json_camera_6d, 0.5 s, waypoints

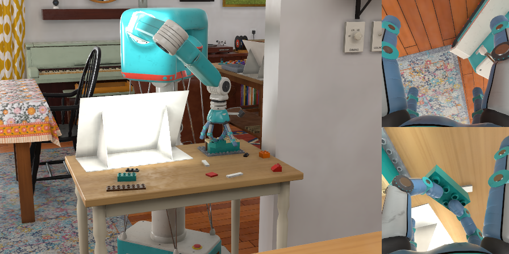R 103 54 2014, 0 97 23, -67 17 -72, 15, tips 0 -14 111, 83 0 119, 0 15 111, -80 0 119. L -76 210 2859, 5 98 17, 78 7 -62, 126, tips 0 73 123, 73 0 123, 0 -73 123, -73 0 123. Base. Camera 1339, 0 -97 -23
{"right": {"position": [0.103, 0.054, 2.014], "rotation": [0.744, 0.156, -0.650, -0.668, 0.168, -0.724], "gripper": 0.015, "thumb": [0.000, -0.014, 0.111], "index": [0.083, 0.000, 0.119], "middle": [0.000, 0.015, 0.111], "ring": [-0.080, 0.000, 0.119]}, "left": {"position": [-0.076, 0.210, 2.859], "rotation": [0.621, -0.168, 0.766, 0.782, 0.067, -0.620], "gripper": 0.126, "thumb": [0.000, 0.073, 0.123], "index": [0.073, 0.000, 0.123], "middle": [0.000, -0.073, 0.123], "ring": [-0.073, 0.000, 0.123]}, "base": [0.000, 0.000, 0.000]}

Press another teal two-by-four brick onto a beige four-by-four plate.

{"right": {"position": [0.149, 0.029, 2.099], "rotation": [0.462, 0.198, -0.865, -0.887, 0.103, -0.450], "gripper": 0.000, "thumb": [0.000, -0.010, 0.109], "index": [0.087, 0.000, 0.115], "middle": [0.000, 0.008, 0.107], "ring": [-0.080, 0.000, 0.119]}, "left": {"position": [-0.076, 0.210, 2.859], "rotation": [0.621, -0.167, 0.766, 0.782, 0.068, -0.620], "gripper": 0.126, "thumb": [0.000, 0.073, 0.123], "index": [0.073, 0.000, 0.123], "middle": [0.000, -0.073, 0.123], "ring": [-0.073, 0.000, 0.123]}, "base": [0.000, 0.000, 0.000]}
